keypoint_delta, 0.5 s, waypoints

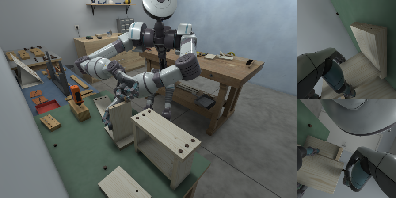R -113 383 618, -17 20 -97, 98 -9 -19, 0, tips 25 47 133, 27 68 136, 9 55 84. L -141 523 614, 58 4 -81, 81 -1 58, 106, tips 21 1 154, 29 -126 155, 5 -125 155. Base. Camera 646, 0 53 85, 100 0 0

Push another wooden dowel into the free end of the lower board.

R500500499495501502504500500t500495500i499506500m500500502 L500501500488500490511501508t502456498i499524504m501518500 B500500500
